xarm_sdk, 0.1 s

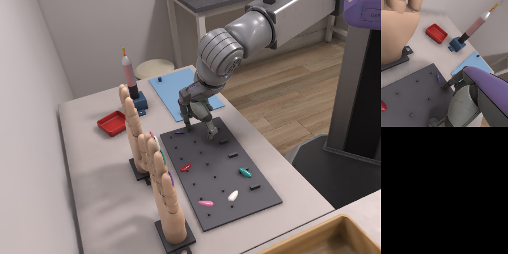R 622 -316 825, 6 16 -99, -34 -93 -17, 44, tips 15 5 121, 15 91 122, 6 37 86, -8 32 78, -18 32 70. Base. Camera 1126 35 1312, -64 -47 -61, -52 85 -11
arm.set_servo_cartesian([621.5, -315.6, 825.2, -170.3, 0.1, -19.9])
arm.set_gripper_position(399)
arm.move_thumb(15.0, 5.1, 120.6)
arm.move_index(15.3, 90.7, 121.7)
arm.move_middle(6.2, 36.8, 86.5)
arm.move_ring(-8.3, 31.8, 77.9)
arm.move_little(-18.3, 32.2, 70.2)
base.move(0.0, 0.0, 0.0)

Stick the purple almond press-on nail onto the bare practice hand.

arm.set_servo_cartesian([615.9, -307.6, 824.6, -170.0, 0.3, -20.0])
arm.set_gripper_position(393)
arm.move_thumb(15.5, 5.0, 120.6)
arm.move_index(14.7, 89.3, 121.7)
arm.move_ring(-8.3, 31.6, 77.1)
arm.move_little(-18.1, 32.3, 70.6)
base.move(0.2, 0.1, 0.0)
